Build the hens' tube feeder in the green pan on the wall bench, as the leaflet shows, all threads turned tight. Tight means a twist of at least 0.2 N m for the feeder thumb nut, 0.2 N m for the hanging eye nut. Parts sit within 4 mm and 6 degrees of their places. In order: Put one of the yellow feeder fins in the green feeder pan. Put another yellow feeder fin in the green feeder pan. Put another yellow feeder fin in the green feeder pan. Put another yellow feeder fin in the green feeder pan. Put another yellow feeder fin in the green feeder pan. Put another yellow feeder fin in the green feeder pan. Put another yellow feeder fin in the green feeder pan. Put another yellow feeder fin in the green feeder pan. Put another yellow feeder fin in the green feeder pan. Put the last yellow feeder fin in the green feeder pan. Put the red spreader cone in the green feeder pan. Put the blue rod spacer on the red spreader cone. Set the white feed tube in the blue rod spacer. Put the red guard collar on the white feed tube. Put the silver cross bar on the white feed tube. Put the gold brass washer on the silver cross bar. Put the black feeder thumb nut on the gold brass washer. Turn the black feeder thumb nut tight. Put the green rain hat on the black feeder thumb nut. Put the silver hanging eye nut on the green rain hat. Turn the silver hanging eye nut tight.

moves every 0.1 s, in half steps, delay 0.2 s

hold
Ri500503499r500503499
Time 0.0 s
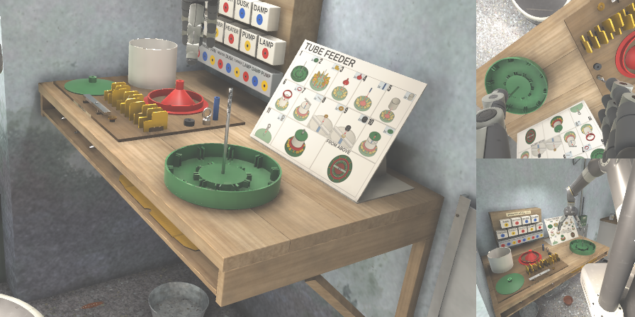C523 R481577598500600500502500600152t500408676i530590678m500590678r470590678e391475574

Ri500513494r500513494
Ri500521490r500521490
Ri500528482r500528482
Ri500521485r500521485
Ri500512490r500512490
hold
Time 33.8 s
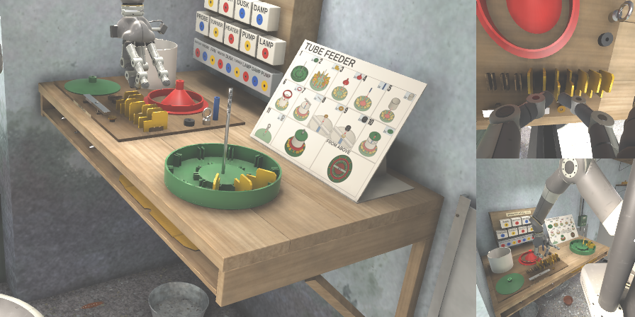C523 R437619659508599488554486417007t500484676i530625657m500514678r470625657e372488621

R497504510
R500500500500500500500
hold
hold
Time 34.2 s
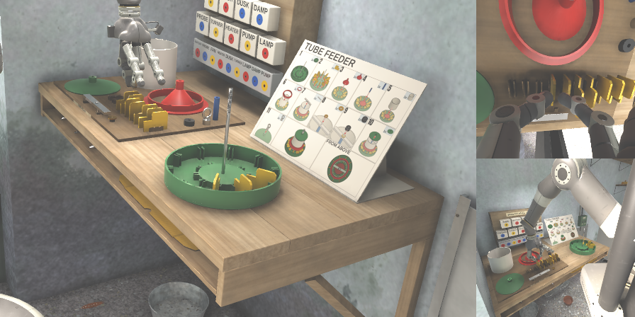C523 R435621665508599488554485417007t500484676i530625657m500514678r470625657e372490624

R500518498
R498534498
R498534500
R498524502t500504500m500496500
R498512502t500505500m500495500
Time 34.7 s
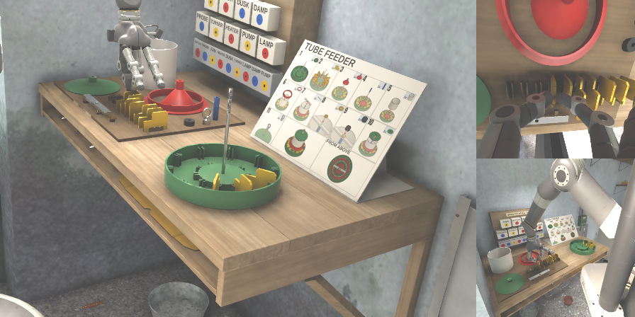C523 R434626665508599488554485417007t500484676i530625657m500514678r470625657e373492626

R498506500
Rt500501500m500499500
Rt500503498i500499501m500492496r500498502
Rt500507496i500495505m500486493r500493506
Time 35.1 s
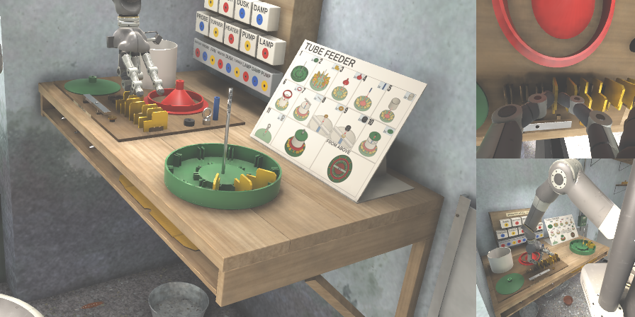C523 R434629666508599488554485417002t500487676i530625657m500512679r470625657e373493627

Rt500510495i500492507m500482491
R500500500i500492507r500492506
Rt500510496i500492506m500484493r500492506
R500488500i500491507r500492506
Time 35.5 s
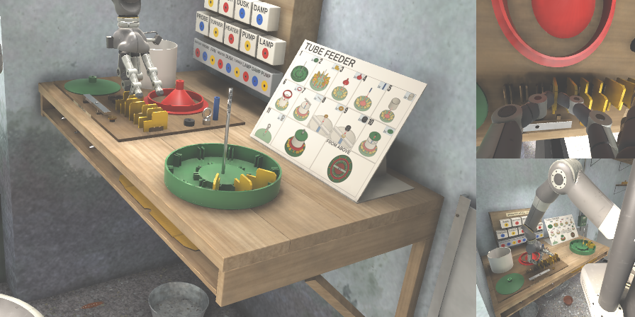C523 R434629666508599488554485417000t500487675i530620662m500510677r470619662e373493627

R500468500r500492505
R505438495i500492505r500492505
R516408486500502500500i500496502r500492505
R536406465502508502500i500498501r500492505
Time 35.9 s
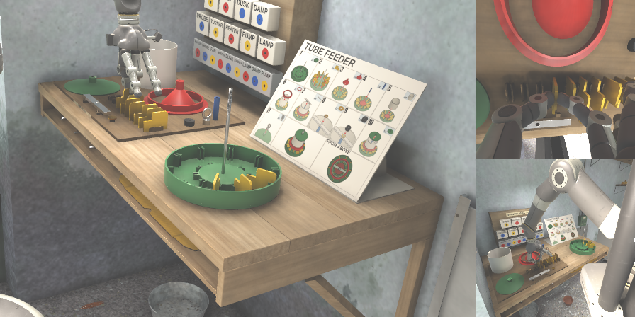C523 R434624666508599488555486417000t500487675i530611669m500510677r470609669e372489624

R560424438502512502500i500496502r500492505
R583450420500514502500i500494503r500494503
R594474413500512502500
R599492410502508500500i500495503
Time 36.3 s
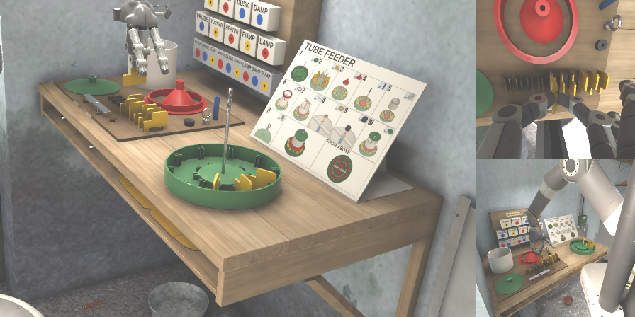C523 R444605656507599489549487414000t500487675i530605671m500510677r470600674e374482614

R603500409502506500500i500495503r500498501
R603504411
R603508413i500498501r500497501
R601510412500500500500
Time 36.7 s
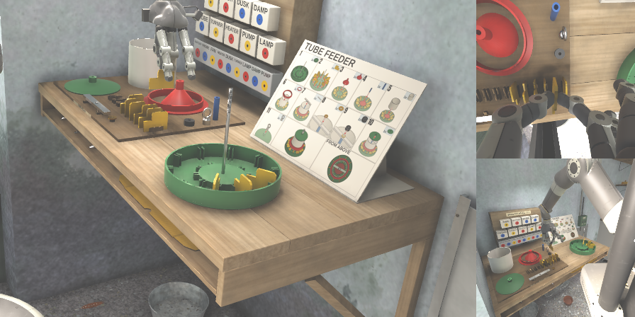C523 R467604636505599489544488411000t500487675i530599675m500510677r470597675e387485608

R599510410502502500500
R597512408502504500500
R592516405502506498500
R588518400502510498500
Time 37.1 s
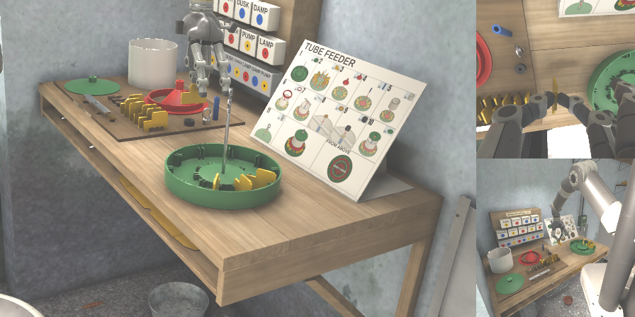C523 R489606616504599490543489410000t500487675i530598676m500510677r470595676e403493602

R583518395502512498500
R577522393502516498500
R574524390502518498500
R570524389502520498500
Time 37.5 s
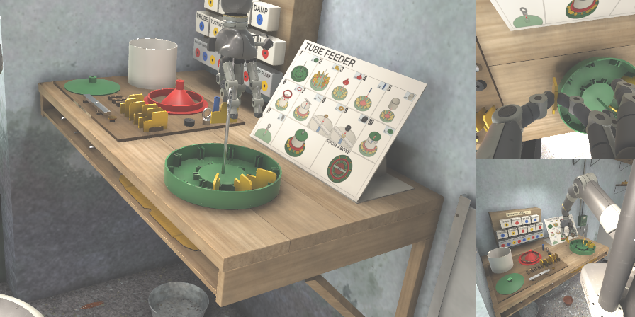C523 R509610593503600491536491407000t500487675i530598676m500510677r470595676e418504592

R565524393502520500500
R554522409502518500500
R538518437500512498500
R522512465500506498500
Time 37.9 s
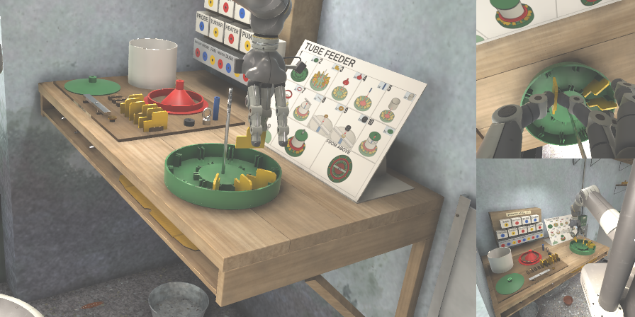C523 R524616569500600493521493403000t500487675i530598676m500510677r470595676e430519579

hold
R502500498
R500498500498500498500
hold
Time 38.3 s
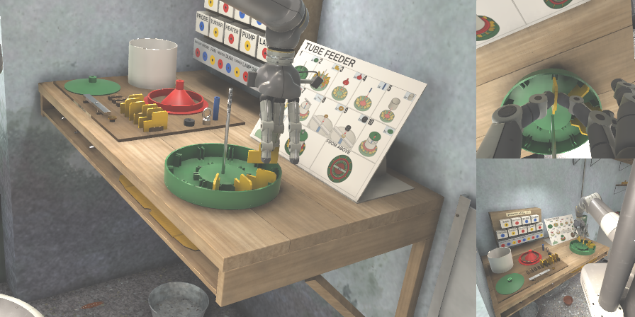C523 R528618562501600493517493402000t500487675i530598676m500510677r470595676e432523576

hold
R500510500498500500500
R502520498496500499500
R504522499
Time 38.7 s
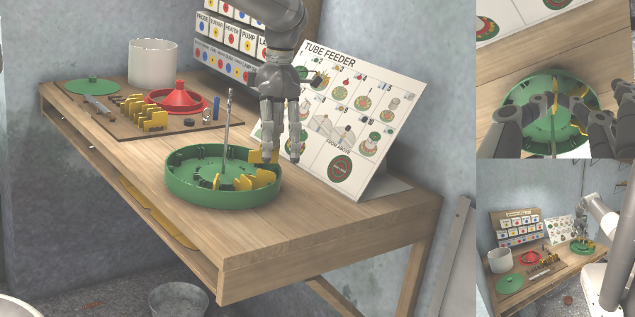C523 R528618562501600492517492402000t500487675i530598676m500510677r470595676e432523577

R504520501
R502522500
R500522500
R500522500
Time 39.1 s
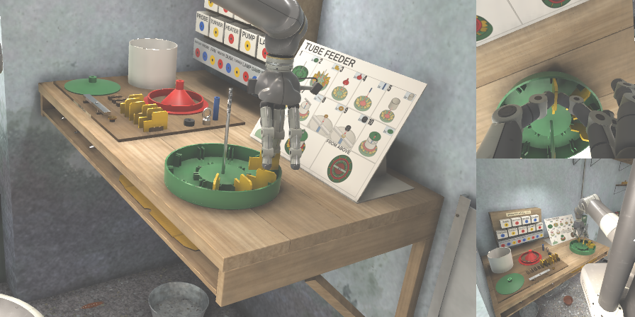C523 R529623562501600491517491402000t500487675i530598676m500510677r470595676e433526577

R500520500
R500514500
R498508500
hold
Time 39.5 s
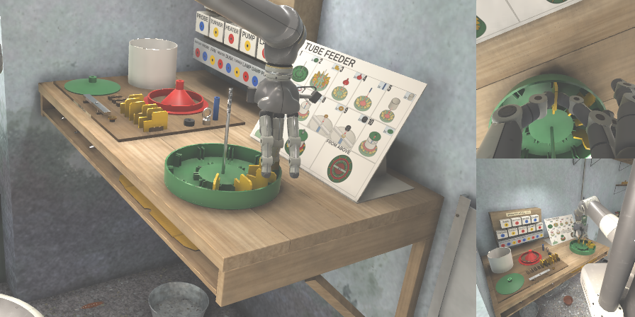C523 R529628562501600491517491402000t500487675i530598676m500510677r470595676e434528577

R500500500
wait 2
R500498500t500507497m500488495
Rt500502499m500496498
R500496500t500499500m500501500
R500494500t500498500m500502500
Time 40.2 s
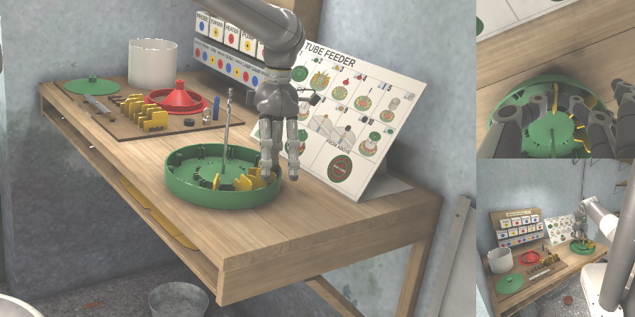C523 R529628562502600491517491402000t500487675i530598676m500510677r470595676e434528577

R500478500t500497500m500503500
R497460506t500500499m500499500
R485446534500492500500t500499500m500500499
R470444566498486500500i500511494m500501500r500512494
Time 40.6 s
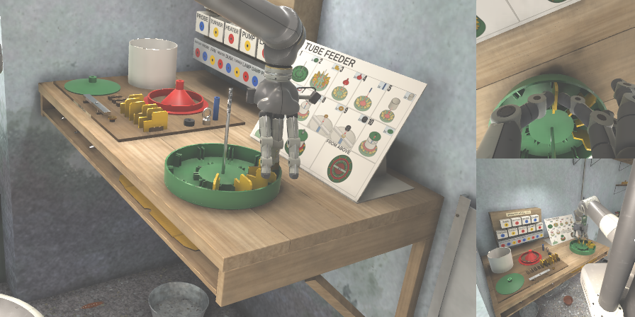C523 R529625562502600491517491402005t500485675i530598676m500513678r470595676e433525577

R449452593498482500500i500516490r500517491
R431464605498480500500t500498501i500516490r500517490
R419474603498482500500i500514490r500516489
R410480597498484502500i500513490r500514489
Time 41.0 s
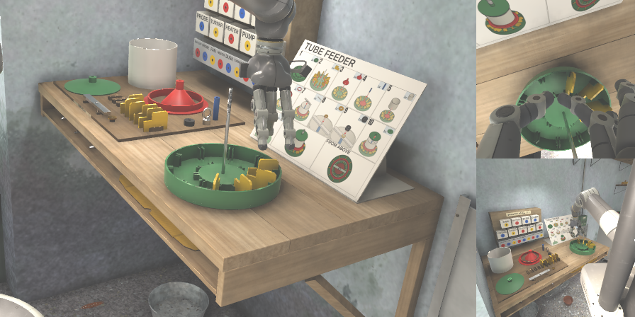C523 R520614578504599491527490404005t500485675i530608669m500514677r470607670e422509588

R407484593498486502500r500511491
R403488592498486502500i500506495r500507494
R401494592498488502500i500503497r500504497
R403500592498490502500
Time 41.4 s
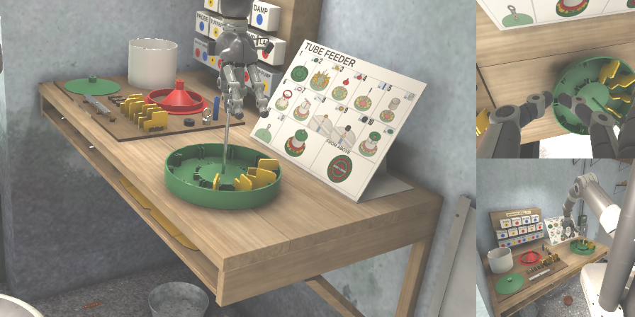C523 R500610600506599489539488409007t500484676i530623659m500514678r470622659e406495599

R405506593500490502500
R405512593500492500500
R405516591498492500500
R403522592498492502500
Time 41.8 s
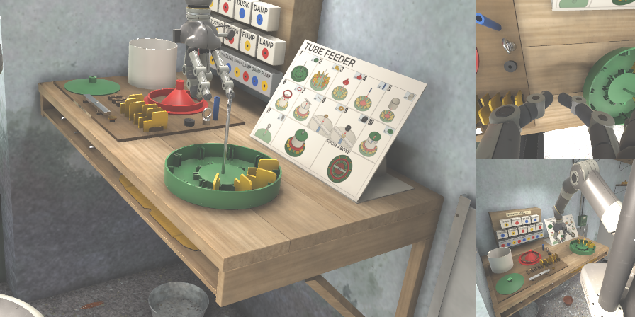C523 R478610621507599489546487412007t500484676i530624657m500514678r470625657e392487606

R405526591500494502500
R407528591500494500500
R409528589500494500500
R415526582500494502500
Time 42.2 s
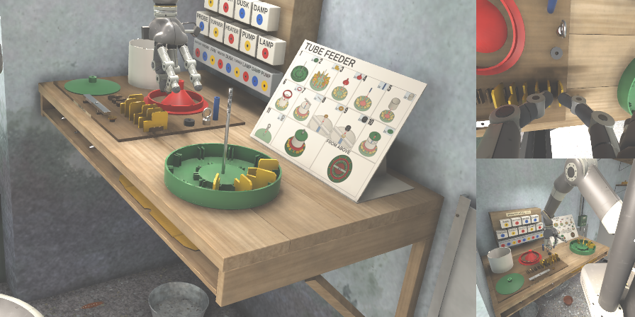C523 R457615641507599488551486415007t500484676i530625657m500514678r470625657e381486615

R436522561
R460516538500498500500
R481508517
R495502505
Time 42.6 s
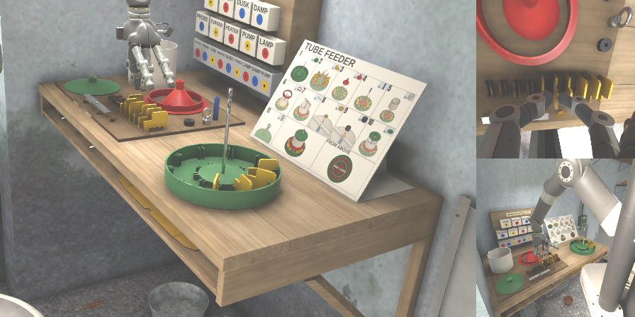C523 R440621657508599488554485417007t500484676i530625657m500514678r470625657e374488621

hold
hold
hold
hold
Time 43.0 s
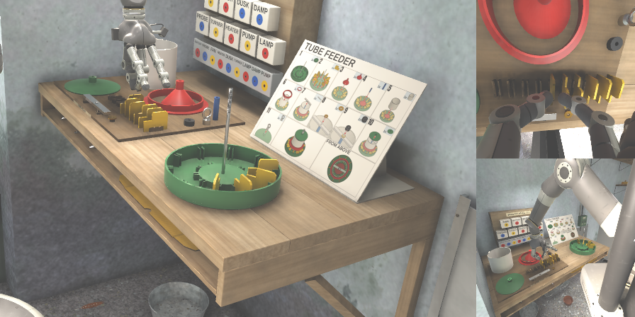C523 R439621659508599488554486417007t500484676i530625657m500514678r470625657e374488621

R500518498
R498534500
R497534504
R497524508t500504500m500497500
R497514504t500505500m500496500
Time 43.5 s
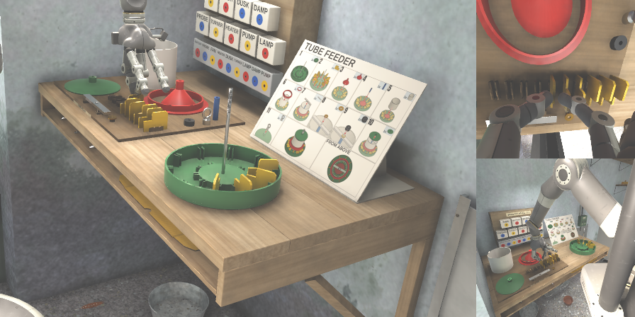C523 R438626659508599488554486417007t500484676i530625657m500514678r470625657e375491624

hold
Rt500502500m500501500
Rt500503498i500498502m500494497r500498502
R500502500t500507496i500494506m500487494r500493506
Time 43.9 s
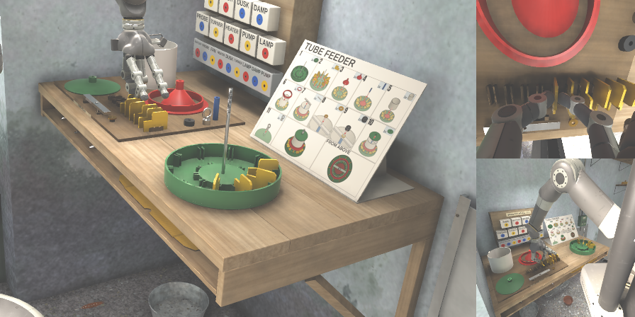C523 R438629660508599488554486417002t500487676i530625657m500512678r470625657e375492625

Rt500510495i500493506m500482492
Ri500492506r500493506
Ri500492506r500492506
R500488500i500492506m500485494r500492506
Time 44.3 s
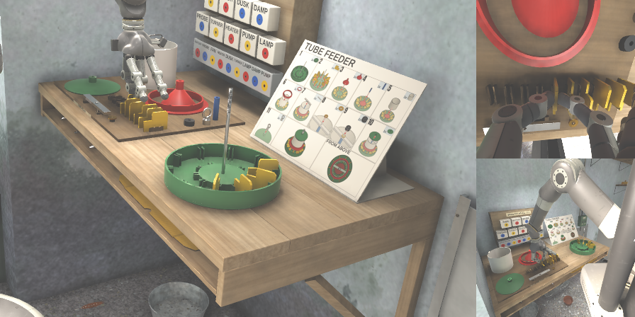C523 R438629660508599488554486417000t500488675i530619662m500511677r470619662e376492625

R500470500i500492505r500492506
R503442494i500492505r500492505
R510416487500498500500i500492505m500485493r500493504
R528408474i500492505r500497502
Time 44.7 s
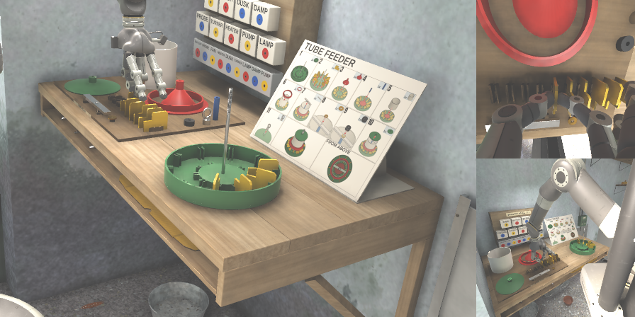C523 R438624660508599488554486417000t500488675i530609669m500510677r470611668e374489622

R554420452i500492505r500495503
R577448433500500502500
R591482421502498502500i500496502r500497501
R596504416502496502500r500498501
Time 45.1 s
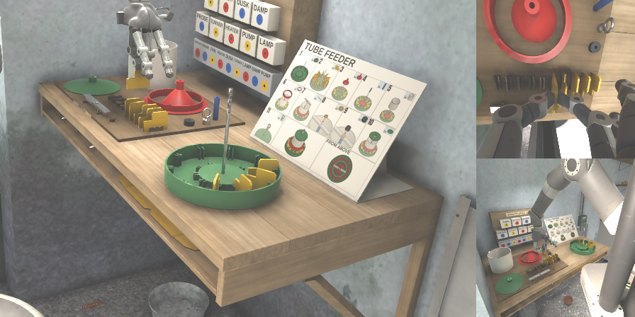C523 R447606652508599489555486418000t500488675i530600674m500510677r470605672e375482612

R594512413502496502500
R592512413504490503500i500499500r500496502
R591510409504484503500i500499500r500497501
R590512405504482501500
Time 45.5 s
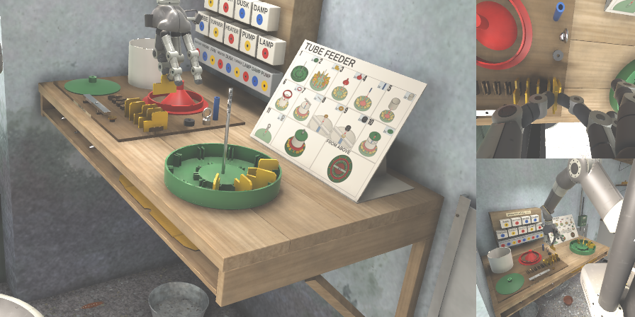C523 R468607633506599490558488419000t500488675i530597676m500510677r470602674e389485606

R585514406504486501500i500498501r500498501
R585516406502492500500r500497501
R585518406502494500500
R585520406
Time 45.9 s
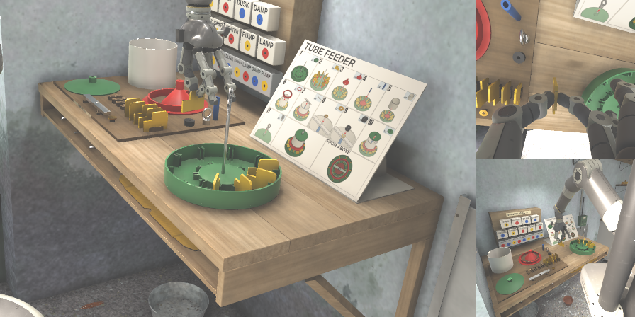C523 R488609612505600494567492427000t500488675i530596676m500510677r470598675e403491597

R585520406500498498500
R583520410500496498500
R578520413500496498500
R566516427
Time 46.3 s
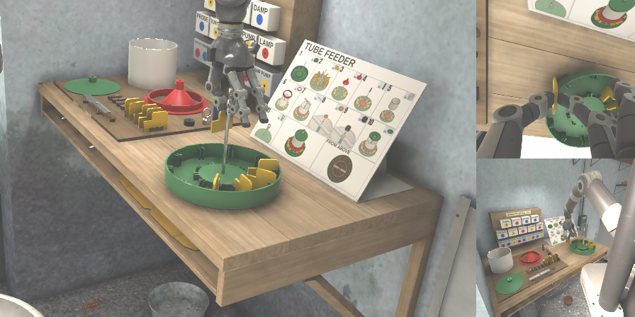C523 R507614591505600494570493429000t500488675i530595677m500510677r470595676e418502587

R546512448500498498500
R527508472
R510504489
hold
